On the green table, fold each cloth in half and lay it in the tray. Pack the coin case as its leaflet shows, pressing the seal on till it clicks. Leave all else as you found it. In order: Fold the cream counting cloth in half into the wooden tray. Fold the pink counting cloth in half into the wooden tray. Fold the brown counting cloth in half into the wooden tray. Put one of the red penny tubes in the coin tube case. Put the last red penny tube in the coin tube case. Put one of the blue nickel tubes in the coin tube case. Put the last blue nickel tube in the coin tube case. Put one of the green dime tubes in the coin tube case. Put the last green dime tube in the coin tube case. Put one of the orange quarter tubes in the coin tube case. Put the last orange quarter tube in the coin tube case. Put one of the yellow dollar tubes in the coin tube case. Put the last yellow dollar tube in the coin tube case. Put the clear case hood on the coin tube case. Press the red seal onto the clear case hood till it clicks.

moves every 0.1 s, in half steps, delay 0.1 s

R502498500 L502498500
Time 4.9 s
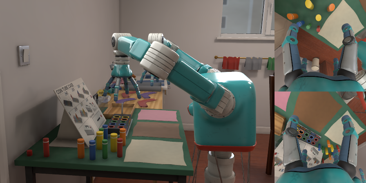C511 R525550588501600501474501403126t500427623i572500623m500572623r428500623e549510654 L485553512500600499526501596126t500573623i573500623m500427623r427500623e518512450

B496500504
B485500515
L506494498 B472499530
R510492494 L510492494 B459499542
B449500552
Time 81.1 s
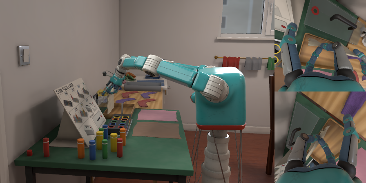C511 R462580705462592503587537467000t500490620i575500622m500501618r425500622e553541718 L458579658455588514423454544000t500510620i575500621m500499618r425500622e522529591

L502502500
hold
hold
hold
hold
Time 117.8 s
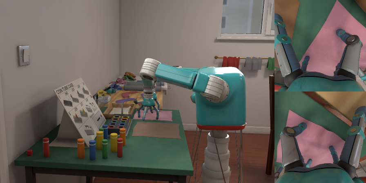C511 R526616696502600499594498466086t500448623i594500611m500548623r407500611e575555750 L518616651500600500406500534103t500558623i596500608m500442623r408500613e519533585

Rt500509500i498500502m500491500r499500499 Lt500488500m500513500
R504502500t500512500i495500504m500486499r502500501
Rt500512500m500486499r504500503 Lt500499501m500504501
Rt500512499i495500504m500487498r504500503 Lt500497501i498500502m500508501r500500499
Rt500511499i495500504m500493499r503500502 Lt500493500i495500504m500514500r503500503
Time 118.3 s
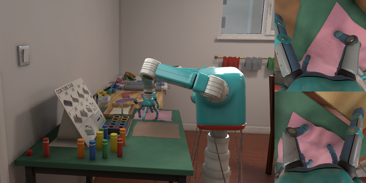C511 R526616696501600500594499466068t500455623i590500614m500536622r412500616e575555750 L518616650500600500406500534092t500552623i596500608m500447623r404500609e519533585

Rt500499500i506500494m500510501r491500493 Lt500492500m500515500r506500505
R500498500500500500500t500495501i505500496 L500498500t500491500i495500504m500515500r506500505
Rt500494501 Lt500491499i495500504m500514499r506500505
R500498500t500495501m500507501r494500495 Lt500492499i495500504m500512498
Rt500496500i503500497m500505500 Lt500490499i494500504m500513498r504500503
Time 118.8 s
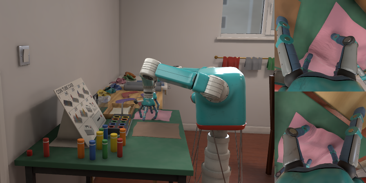C511 R526616696501600500594499466073t500456623i593500612m500543623r406500610e575555750 L518615650500600499406500534069t500543623i590500614m500460623r412500615e519533585

Ri503500497m500504500 Lt500490499i494500504m500513498
Rt500497500i503500497m500503500 Lt500491499i494500504m500510499
Ri502500498m500501500 Lt500492499i494500503m500508499
L504496500t500492499m500508499
Lt500493499i497500502m500508499
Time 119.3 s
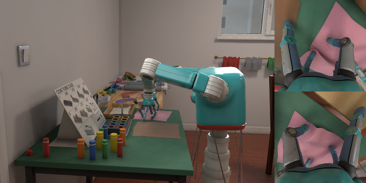C511 R526616696501600500594499466079t500454623i593500612m500546623r404500608e575555750 L518616650500600499406500534043t500530622i582500619m500474621r415500618e519533585

Ri502500498m500499500 L506498498t500494499i496500502m500507499
Rt500499500 L506498498t500501502i517500488m500497503r489500491
Ri502500498 Lt500500502i517500488m500498503
Lt500500502m500499503
Lt500497501m500502501
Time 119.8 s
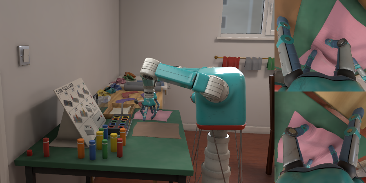C511 R526616696501600500594499466079t500454623i591500613m500546623r404500608e575555750 L519615650500600500406500534033t500525623i593500612m500479622r409500613e519533585

Rt500499500 Lt500496501m500503501
Rt500500501 L504498498t500495500m500504500
Rt500501500 L506498498t500495500m500504500
Rm500499500 Lt500494500m500505500
R502498500 L504498500t500495500m500504500
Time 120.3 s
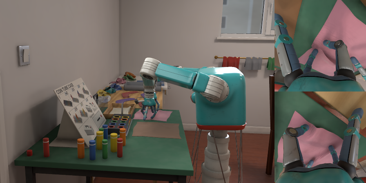C511 R526616696501600500594499466078t500454623i590500614m500546623r404500608e575555750 L520615650500600499406500534023t500519623i596500609m500483623r407500612e519533584

L506498498t500494500m500505500
L506500498t500494500m500505500
L506498498t500494500m500505500
Lt500494500m500505500
L504500500t500494500m500505500
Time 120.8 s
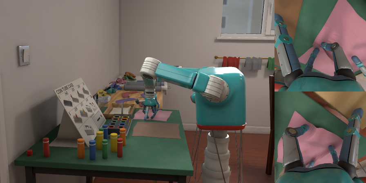C511 R526616696501600500594499466078t500454623i590500614m500545623r404500608e575555750 L521615650500600499406500534009t500510624i596500609m500488623r407500612e519532584

Rt500501500 L506500498t500494500m500506500
L506500498t500494500m500506500
L504500500t500494500m500506500
L504500500t500494499m500507502
L506500498m500508501
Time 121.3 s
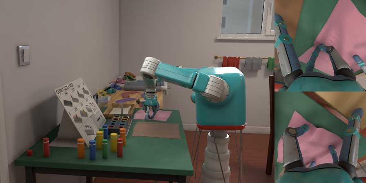C511 R526616696501600500594499466078t500454623i590500614m500545623r404500608e575555750 L522615650500600500406500534000t500504625i596500609m500494625r407500611e519532584

L506502498t500493497m500507496
Rt500501500 L506504498t500488493i498500502m500512492r499500499
Lt500484491i495500504m500516490r502500502
Rt500502500 Li494500505r505500504
Li495500504r505500504
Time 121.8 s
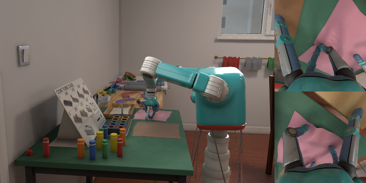C511 R526616696501600500594499466077t500454623i590500614m500545623r404500608e575555750 L522615649500600500406500534000t500504626i594500610m500496625r408500612e519531584

Li495500504r505500504
L504502500t500478486i495500504m500526482r502500502
L506498500t500470477i495500503m500537467
L506494500t500468474i497500502m500540462r501500501
L504488500i498500501m500540461
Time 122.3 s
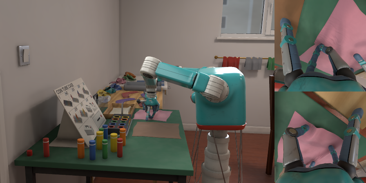C511 R526616696501600500594499466077t500455623i590500614m500545623r404500608e575555750 L523614649500600499406500534000t500503625i586500617m500496626r414500617e519531584

L502484498502500500500i496500502r501500500
Rt500501500 L502482498
L502484500i495500503r501500501
L502484500i495500502r505500503
L502484500i496500502r505500503
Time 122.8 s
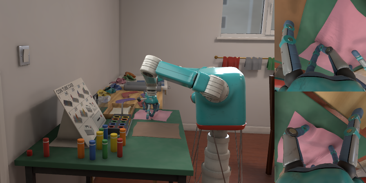C511 R526616696501600500594499466077t500455623i590500614m500545623r404500608e575555750 L523611649500600500406500534000t500502625i581500619m500496626r415500617e519529583

L502486500i497500501r502500501
Lt500501498i506500497m500501497r496500497
Li512500493r491500494
Rt500500499 Lt500502498i514500491m500501497r490500493
Lt500495496i509500494m500508494
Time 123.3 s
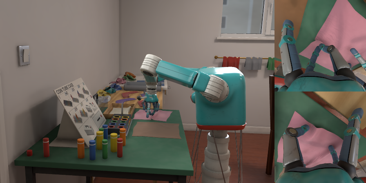C511 R526616696501600500594499466077t500455623i590500614m500545623r404500608e575555750 L523609649500600500406500534000t500505624i585500617m500494625r414500616e519528583

Lt500496498i502500498m500507496r498500499
Rt500500501 Lt500497499m500505497
Lt500507500i501500499m500495499r499500499
Lt500520500i505500496m500481500r496500496
Lt500524500m500475500r494500495
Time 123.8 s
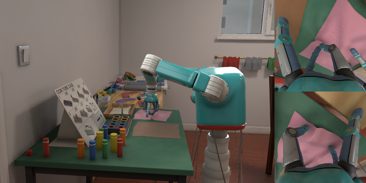C511 R526616696502600500594498466076t500455623i590500614m500545623r404500608e575555750 L523609649500600500406500534000t500506623i589500614m500494623r409500613e519528583

Lt500519500i505500496r493500494
Rt500499500 Lm500488500
Lr498500498
hold
Lt500499500
Lt500499500
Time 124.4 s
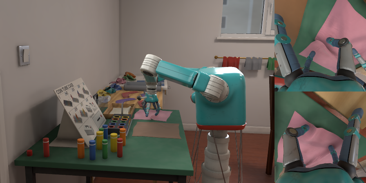C511 R526615696501600500594499466077t500455623i590500614m500545623r404500608e575555750 L523609649500600500406500534046t500530623i596500609m500470623r404500609e519528583

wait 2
Rt500499499 L500502498500502500500
L500510498
L500516500
L500520500
Rt500500501 L500518500
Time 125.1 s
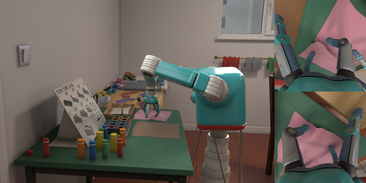C511 R526616696501600500594498466077t500454622i590500614m500545623r404500608e575555750 L523612649500600500406500535045t500529623i596500609m500470623r404500609e519530583

L500514500
L500506500
hold
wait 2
L502498500
Rt500501500 L502500500
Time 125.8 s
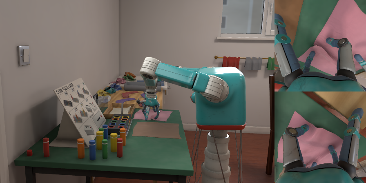C511 R526616696501600500594499466077t500455623i590500614m500545623r404500608e575555750 L522615649500600500406500535045t500529623i596500609m500470623r404500609e519532584

L502502500
L502502500
L502504500
Lm500501500
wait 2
L502502500t500495500m500505500
L502500500
Rt500501499
Lt500494500m500505500
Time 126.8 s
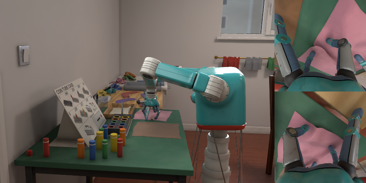C511 R526616696501600500594499466077t500455623i590500614m500545623r404500608e575555750 L523615649500600500406500535042t500527623i596500609m500471623r404500609e519532584

L502500498t500494500m500505500
Lm500506500
Rt500499501 Lt500493499m500506499
Lt500493499m500506499
Lt500494499m500506499
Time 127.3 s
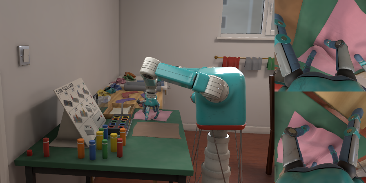C511 R526616696502600500594498466076t500456622i590500614m500545623r404500608e575555750 L523615649500600500406500535034t500522624i596500609m500475624r404500609e519532584

Lt500495500m500506500
Lt500495500m500505500
Lt500495500m500506500
Lt500495500m500507500
Lt500495500m500502499
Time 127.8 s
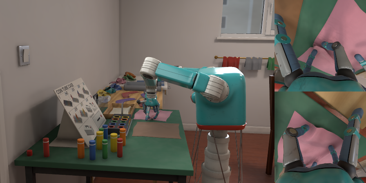C511 R526615696501600500594499466076t500455623i590500614m500545623r404500608e575555750 L523615649500600500406500535020t500513623i596500609m500479624r404500609e519532584

Lt500495500
L498500500t500495500
Lt500495500
L500500500t500494500
Lt500494499
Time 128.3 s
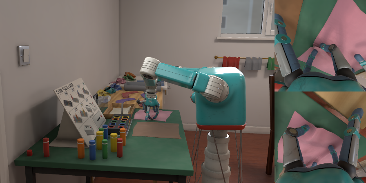C511 R526615696501600500594499466076t500455623i590500614m500545623r404500608e575555750 L523615649500600500406500535013t500506624i596500609m500480623r404500609e519532584

Rt500499499 Lt500494499
Lt500495497i499500501m500507498r501500501
Lt500492495i497500503m500512495r505500504
Rt500499500 Lt500491494i495500504m500514494
Rt500500501 Li495500504r505500504
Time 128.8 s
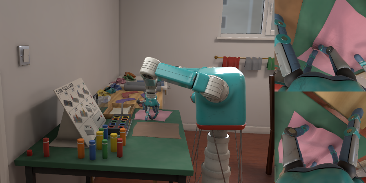C511 R526616696501600500594498466077t500455622i590500614m500545623r404500608e575555750 L523615649500600500406500535002t500500622i595500609m500484622r405500610e519532584

L502500500i495500504r505500504
Li495500504r505500504
L500500498i494500504r506500504
Lt500494496i494500504r506500504
Li494500504r506500504
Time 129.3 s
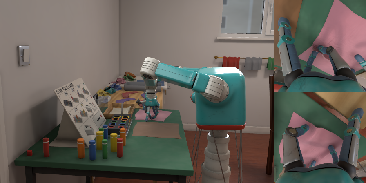C511 R526615696501600500594499466077t500455623i590500614m500545623r404500608e575555750 L523616649500600500406500535000t500499622i588500615m500485622r413500616e519532584

Li494500503r506500503
Li495500503
L502500500i496500502
Li496500502r504500502
Li497500501r504500502
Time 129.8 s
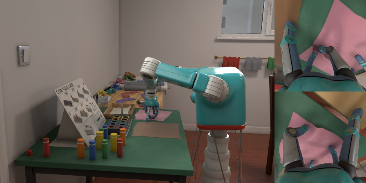C511 R526615696501600500594499466077t500455623i590500614m500545623r404500608e575555750 L523616649500600500406500535000t500499622i579500620m500485622r421500620e519532584

hold
Rt500501499 Li498500501
hold
Lt500490494i501500500m500515493r499500499
Lt500484488i501500499m500524485r498500499
Rt500499501 Lt500481485m500527481r499500499
Li499500500
L502500498r501500501
hold
Li499500501
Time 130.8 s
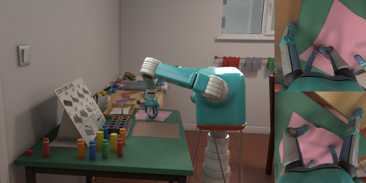C511 R526615696501600500594499466076t500455623i590500614m500545623r404500608e575555750 L523616649500600500406500535000t500499621i577500621m500486621r423500621e519532584

hold
hold
R500500500500500498500t500499500
hold
Li499500500
hold
Rt500498500
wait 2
Rt500493500m500505500
Rt500484499m500512500
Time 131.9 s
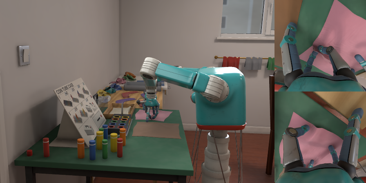C511 R526616696502600500594498466076t500456623i590500614m500545623r404500608e575555750 L523616649500600500406500535000t500499621i576500621m500486621r424500622e519532584

Rt500482499m500511500
Rt500484499
Rt500490499m500504500
Rm500504499
Rt500498500
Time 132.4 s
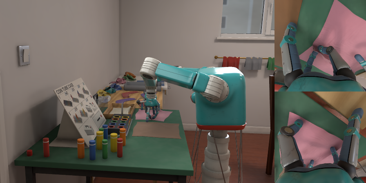C511 R526616697502600500594498466104t500437622i590500614m500555623r404500608e575555750 L523616649500600500406500535000t500499621i576500621m500486621r424500622e519532584

Rt500501500
R502500498t500503501m500503500
Rt500504501m500503500
Rt500506501
Rt500507502i506500495m500494501r501500500
Rt500511502i504500497m500487501r503500502
Rt500514501i499500500m500483500r505500504
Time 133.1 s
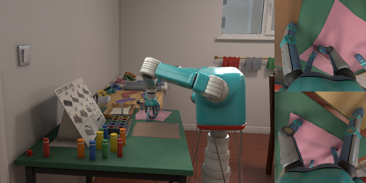C511 R526616696502600500594498466105t500438623i592500612m500556623r405500609e574556750 L523616649500600500406500535000t500499621i576500621m500486621r424500622e519532584

R504500500i495500504r505500504
Rr505500504
Rt500508500i494500504r505500504
Rt500507500i497500502m500498500r506500504
Rt500507500i499500500r506500504
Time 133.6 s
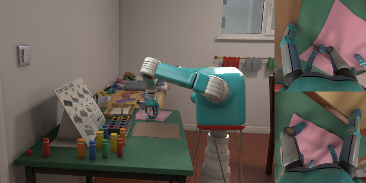C511 R526616696502600500594498466081t500447623i587500616m500542623r411500614e575555750 L523616649500600500406500535000t500499621i576500621m500486621r424500622e519532584

Ri500500499r503500502
Ri501500499r499500499
Ri503500498r496500497
R502500500500500500500i504500498r495500497
R502502500500500502500i504500497m500499500r495500497
Ri503500498r496500497
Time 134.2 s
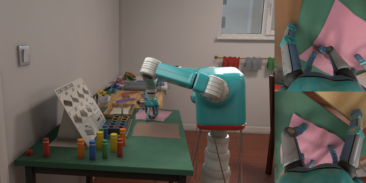C511 R526616696502600500594498466079t500450623i588500615m500542623r413500615e575555750 L523616649500600500406500535000t500499621i576500621m500486621r424500622e519532584

R502500500500500502500i503500497
Rt500502500r498500498
hold
Rt500502500i504500497
Rm500499500r499500499
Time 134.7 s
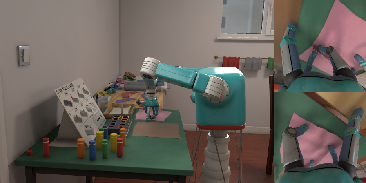C511 R526616696501600500594499466075t500453623i590500614m500542623r408500612e575555750 L523616649500600500406500535000t500499621i576500621m500486621r424500622e519532584

hold
Rt500502500m500498500
Rt500506499m500492499r501500501
Rt500510499i497500502m500487498r503500503
Rt500510499i495500504m500485498r505500504
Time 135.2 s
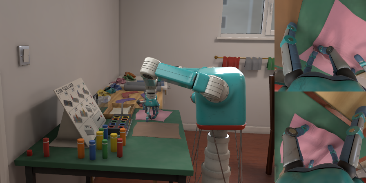C511 R526616696501600500594499466073t500455623i594500611m500542623r407500611e575555750 L523616649500600500406500535000t500499621i576500621m500486621r424500622e519532584

R500500500t500509499i494500504m500487498r505500504
R502500500t500500501i502500498m500507502r496500497
Rt500497501i506500495m500512502r493500494
R502498500t500496501 L502498500
R500498500t500496501m500510501
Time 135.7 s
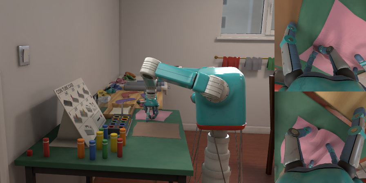C511 R526616696500600500594500466058t500462623i593500611m500534622r406500610e575555750 L523616649500600500406500535000t500499621i576500621m500486621r424500622e519532584

Rt500496501i502500498m500509501r498500498
Rt500496500m500508501r498500498
Rt500496500m500507501r498500498
Rm500506501
Rm500504501r496500496
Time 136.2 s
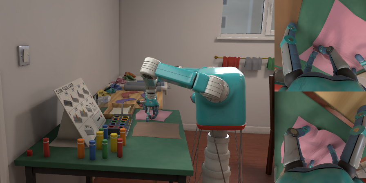C511 R526616697500600500594500466069t500458623i596500608m500540623r408500612e575555750 L523616649500600500406500535000t500499621i576500621m500486621r424500622e519532584

R502496498t500509500m500492501
R504492498t500512500m500490500
R504486498t500512500m500493500
R504482498t500506500m500494500
R508482498500504500500t500502499m500496499r496500497
R510486498500508500500t500505498i498500502m500490497r498500498
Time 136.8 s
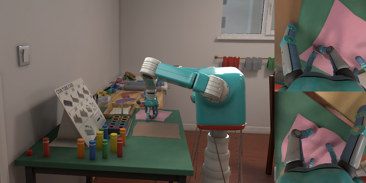C511 R526614696500600500594500466049t500470623i596500608m500532623r408500612e575554750 L523616649500600500406500535000t500499621i576500621m500486621r424500622e519532584

R512488496500510500500t500503499i500500501m500497499r497500497
R514490496500512500500t500506499i498500502m500494499r499500499
R518492494500512500500t500498501i501500500m500503501r498500498
R520494494500512500500m500503501
R520496494500510500500
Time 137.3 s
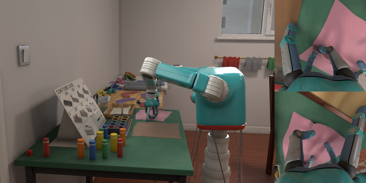C511 R530611695501600500590499457037t500474622i595500610m500525622r405500609e576553751 L523616649500600500406500535000t500499621i576500621m500486621r424500622e519532584

R518496496500508500500
R512496498500506500500
R506498498
hold
hold
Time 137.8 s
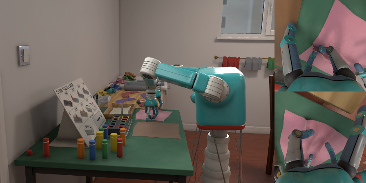C511 R533611694501600500587499451044t500471623i596500608m500529623r404500608e577553752 L523616649500600500406500535000t500499621i576500621m500486621r424500622e519532584

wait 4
R502500500
R504506498
R506512498
R508514498
R506512498
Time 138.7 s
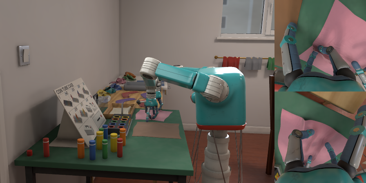C511 R534613694501600500587499451044t500471623i596500608m500529623r404500608e577554752 L523616649500600500406500535000t500499621i576500621m500486621r424500622e519532584

R504508500
R504502500
hold
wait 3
R502500500
R502502500
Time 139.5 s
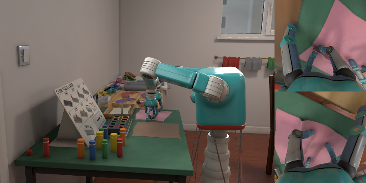C511 R535615694501600500587499451044t500471623i596500608m500529623r404500608e578555752 L523616649500600500406500535000t500499621i576500621m500486621r424500622e519532584

R502504500
R500504498
Rm500501501
hold
hold
Rt500499501
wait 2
R502502498t500504501m500496501
Rt500505500
Rt500506500m500495500
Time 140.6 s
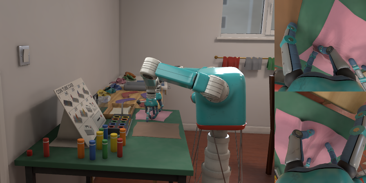C511 R534616694500600500587500451044t500471623i596500608m500529623r404500608e578556752 L523616649500600500406500535000t500499621i576500621m500486621r424500622e519532584

R502502500t500507499m500494499
Rt500507499m500496499
R500500500m500499500
Rt500506500
Rt500505500
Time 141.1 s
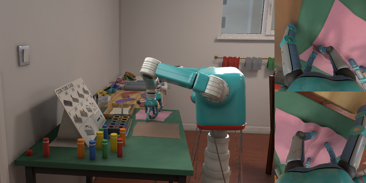C511 R535615694501600500587499451034t500479623i596500608m500526623r404500608e578556752 L523616649500600500406500535000t500499621i576500621m500486621r424500622e519532584

R502502500t500505500
Rt500506500
R502500498t500506500
Rt500503499m500499499
Rt500505497i499500501m500492497r501500501
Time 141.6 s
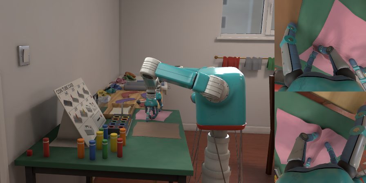C511 R534615694500600500587500451028t500485624i596500608m500527624r404500608e578555752 L523616649500600500406500535000t500499621i576500621m500486621r424500622e519532584

Rt500508496i496500503m500487496r503500503
R502500500t500508496i495500504m500486496r505500504
R502500500i495500504r505500504
Rt500504498i495500504m500494498r505500504
R502500500t500503499i495500504m500496499r505500504
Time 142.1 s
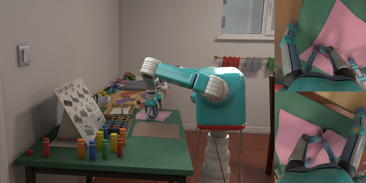C511 R534616694501600500587499451006t500494620i592500612m500513619r408500612e578556752 L523616649500600500406500535000t500499621i576500621m500486621r424500622e519532584

Ri494500504r506500504
R500502500t500502500i494500504r506500504
Rt500503500i494500504m500497499r506500504
Ri494500503r506500503
Ri494500503m500495498r506500503
